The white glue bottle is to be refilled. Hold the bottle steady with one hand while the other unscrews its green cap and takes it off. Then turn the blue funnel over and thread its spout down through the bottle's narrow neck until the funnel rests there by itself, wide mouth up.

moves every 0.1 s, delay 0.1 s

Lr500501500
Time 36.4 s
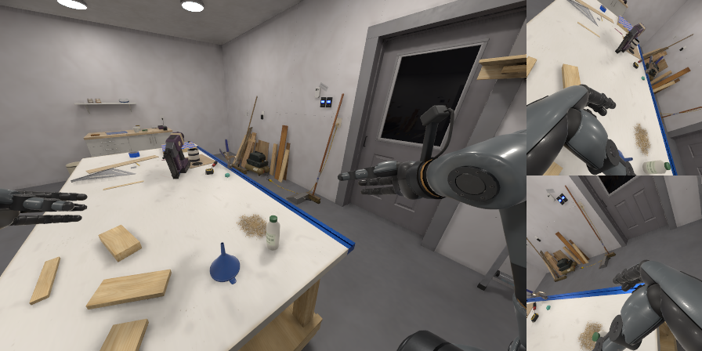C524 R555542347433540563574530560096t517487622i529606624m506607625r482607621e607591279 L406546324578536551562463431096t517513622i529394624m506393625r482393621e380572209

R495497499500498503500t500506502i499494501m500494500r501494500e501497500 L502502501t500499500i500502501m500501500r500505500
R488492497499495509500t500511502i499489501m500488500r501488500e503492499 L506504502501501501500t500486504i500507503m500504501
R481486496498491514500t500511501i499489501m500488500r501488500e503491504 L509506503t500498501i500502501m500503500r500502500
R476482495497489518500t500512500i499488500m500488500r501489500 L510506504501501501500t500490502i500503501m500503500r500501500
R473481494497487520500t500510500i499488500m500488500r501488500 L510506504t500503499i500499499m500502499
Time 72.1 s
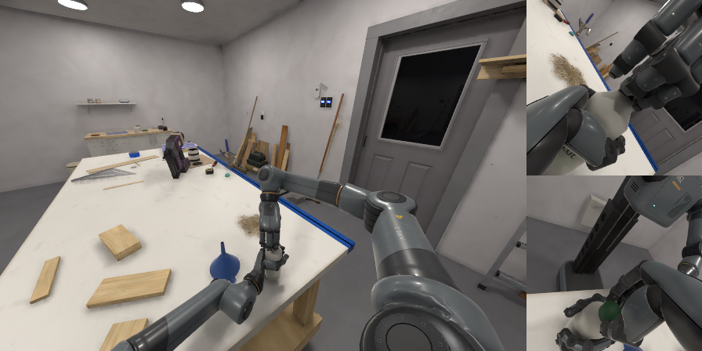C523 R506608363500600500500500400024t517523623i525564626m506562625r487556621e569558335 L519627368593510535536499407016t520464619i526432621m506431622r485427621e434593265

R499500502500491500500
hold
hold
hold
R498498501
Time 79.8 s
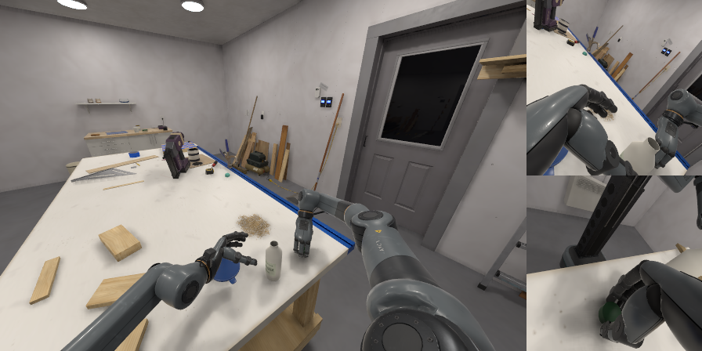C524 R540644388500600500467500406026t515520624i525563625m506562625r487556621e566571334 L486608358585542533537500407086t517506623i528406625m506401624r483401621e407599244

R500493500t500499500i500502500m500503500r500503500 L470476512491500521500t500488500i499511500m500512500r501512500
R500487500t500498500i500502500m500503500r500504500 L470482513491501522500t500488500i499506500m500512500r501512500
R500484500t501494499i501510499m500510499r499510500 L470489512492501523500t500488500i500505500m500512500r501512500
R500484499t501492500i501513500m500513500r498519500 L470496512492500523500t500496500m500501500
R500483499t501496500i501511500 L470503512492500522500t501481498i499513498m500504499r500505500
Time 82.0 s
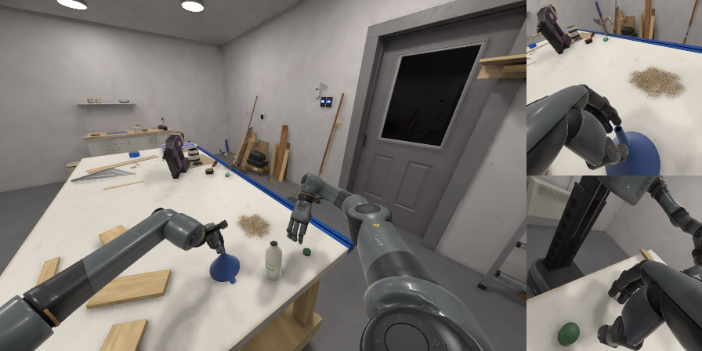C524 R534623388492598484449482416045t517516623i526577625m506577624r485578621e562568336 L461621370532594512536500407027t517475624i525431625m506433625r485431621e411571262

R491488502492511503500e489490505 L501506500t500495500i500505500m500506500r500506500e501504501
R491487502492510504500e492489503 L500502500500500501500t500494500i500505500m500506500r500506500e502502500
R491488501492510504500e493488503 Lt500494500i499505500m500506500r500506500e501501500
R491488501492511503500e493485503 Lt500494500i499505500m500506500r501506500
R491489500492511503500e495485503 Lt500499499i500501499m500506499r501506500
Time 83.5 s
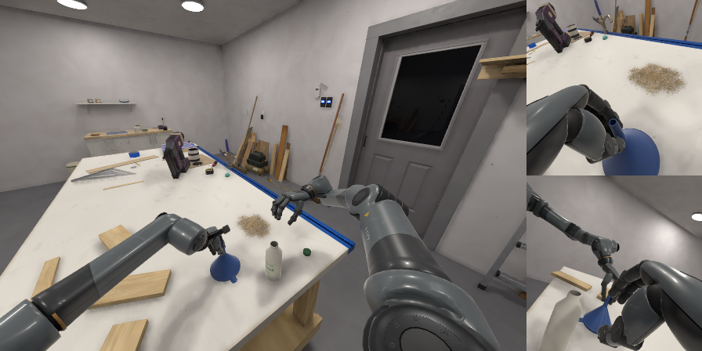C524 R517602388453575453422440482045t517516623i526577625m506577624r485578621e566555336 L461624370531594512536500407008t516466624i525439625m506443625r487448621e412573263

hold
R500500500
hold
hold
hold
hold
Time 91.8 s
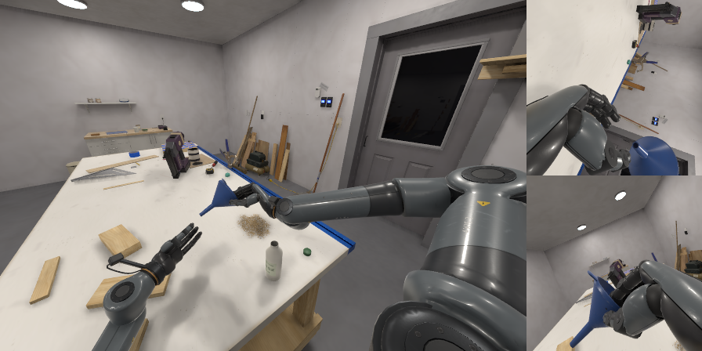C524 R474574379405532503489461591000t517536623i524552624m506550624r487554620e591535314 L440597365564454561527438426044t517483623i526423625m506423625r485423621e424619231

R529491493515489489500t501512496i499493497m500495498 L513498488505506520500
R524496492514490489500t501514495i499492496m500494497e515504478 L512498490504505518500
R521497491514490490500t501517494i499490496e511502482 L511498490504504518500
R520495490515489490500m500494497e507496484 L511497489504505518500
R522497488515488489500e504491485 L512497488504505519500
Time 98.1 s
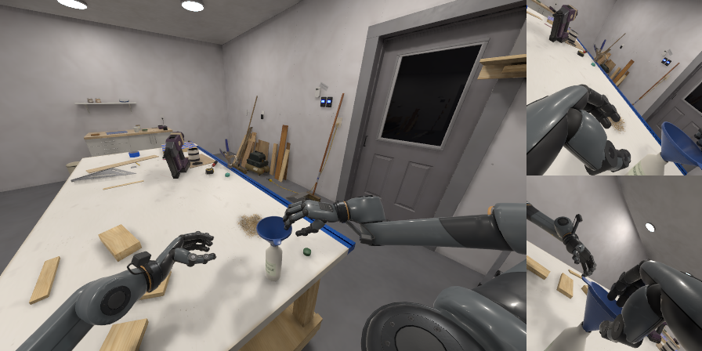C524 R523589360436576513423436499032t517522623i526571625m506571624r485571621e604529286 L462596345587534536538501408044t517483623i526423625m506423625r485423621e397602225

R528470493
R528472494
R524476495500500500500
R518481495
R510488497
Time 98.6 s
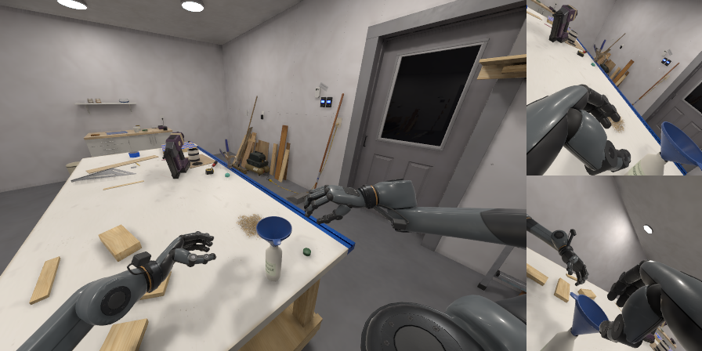C524 R537575357436576514423436499032t517522623i526571625m506571624r485571621e604526274 L462596345587534536538501408044t517483623i526423625m506423625r485423621e397602225

hold
hold
hold
hold
hold
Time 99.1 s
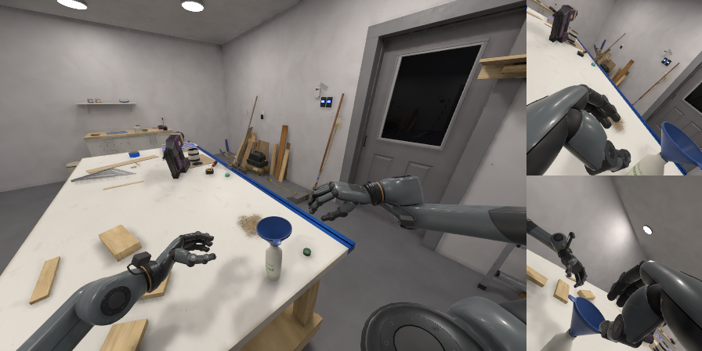C524 R538573357436576514423436499032t517522623i526571625m506571624r485571621e604525272 L462596345587534536538501408044t517483623i526423625m506423625r485423621e397602225

hold
hold
hold
hold
hold
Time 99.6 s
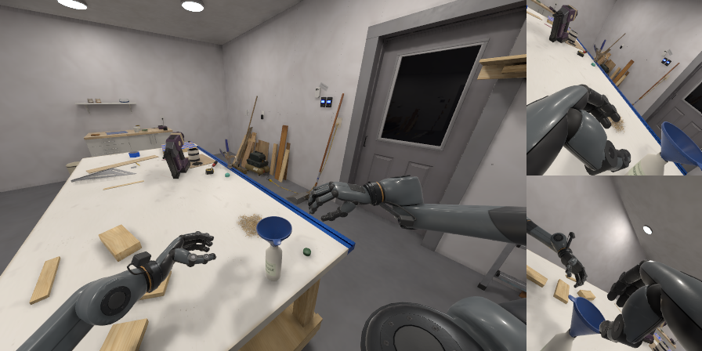C524 R538573357436576514423436499032t517522623i526571625m506571624r485571621e604525272 L462596345587534536538501408044t517483623i526423625m506423625r485423621e397602225

hold
hold
hold
hold
hold
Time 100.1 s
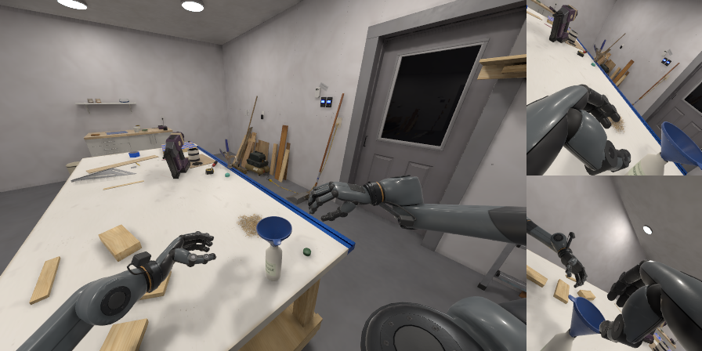C524 R538573357436576514423436499032t517522623i526571625m506571624r485571621e604525272 L462596345587534536538501408044t517483623i526423625m506423625r485423621e397602225

done
